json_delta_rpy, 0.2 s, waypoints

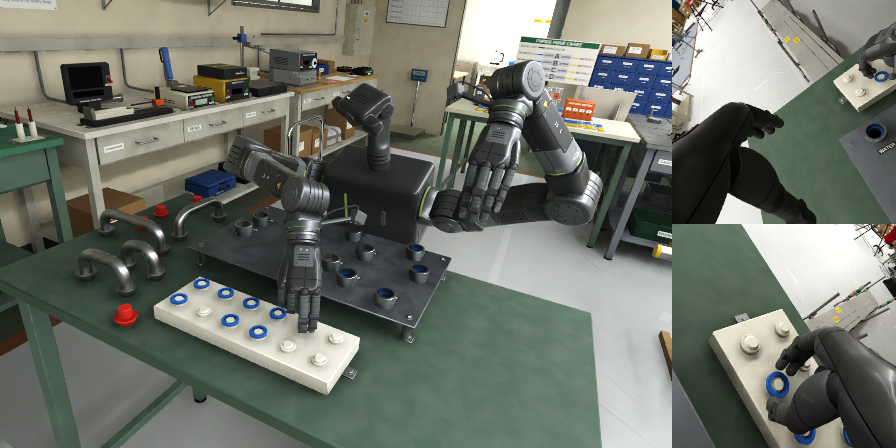R 650 92 904, 0 0 -100, 87 49 -1, 33, tips 15 26 123, 23 74 125, 6 75 124, -10 40 65, -21 39 58. L 474 316 1134, 0 0 -100, -100 0 0, 96, tips 15 12 123, 21 -106 124, 4 -106 125, -13 -107 122, -28 -104 102. Base. Camera 1240 398 1411, -83 -37 -43, -44 89 8

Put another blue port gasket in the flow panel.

{"right": {"position": {"x": 4.8, "y": 3.3, "z": -7.0}, "rotation": {"roll": 0.3, "pitch": -0.4, "yaw": 0.2}, "grip": 0.37, "thumb": {"thumb_x": 0.0, "thumb_y": -8.0, "thumb_z": 1.0}, "index": {"index_x": 1.0, "index_y": 2.0, "index_z": 0.0}, "middle": {"middle_x": 0.0, "middle_y": 1.0, "middle_z": 1.0}, "ring": {"ring_x": 0.0, "ring_y": 0.0, "ring_z": 1.0}, "little": {"little_x": 0.5, "little_y": -0.5, "little_z": 1.1}}, "left": {"position": {"x": -0.8, "y": -0.6, "z": 0.6}, "rotation": {"roll": 0.1, "pitch": 0.0, "yaw": 0.0}}}
